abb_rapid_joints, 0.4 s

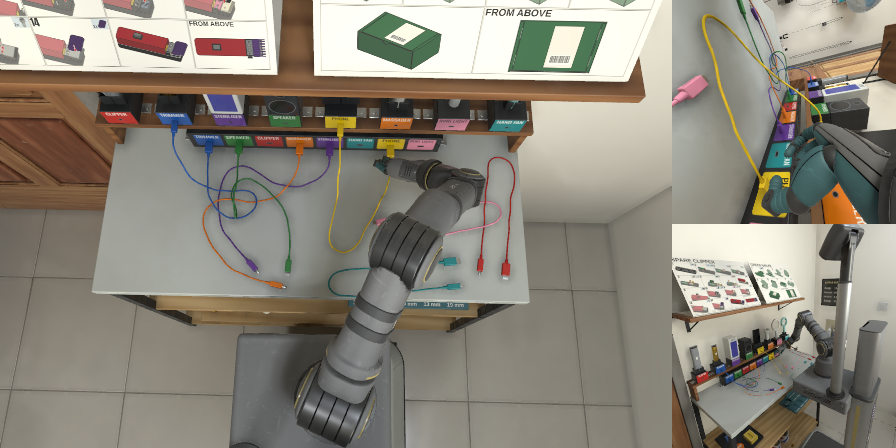R joints 23 53 -12 88 -100 -66 7, 553 -118 69, 54 7 -84, 16 97 18, 17, tips 14 19 90, 14 61 92, 6 36 62. Torso joints 578. Base. Camera 86 -4 1145, 29 1 -96, 2 -100 0
MoveAbsJ [22.8,53.4,-11.8,87.7,-100.0,-65.8,6.9], vmax, fine, tool0;
g_MoveTo 17.4;
Set_thumb [13.9,18.6,90.3];
Set_index [13.7,60.7,91.7];
Set_middle [5.6,36.5,62.0];
Set_torso [578.5];
Set_base [0.0,0.0,0.0];

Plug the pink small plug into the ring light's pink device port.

MoveAbsJ [23.5,51.2,-14.8,88.1,-103.2,-71.6,32.8], vmax, fine, tool0;
g_MoveTo 17.1;
Set_thumb [13.8,18.7,90.3];
Set_index [13.7,60.6,90.9];
Set_middle [5.6,36.2,61.8];
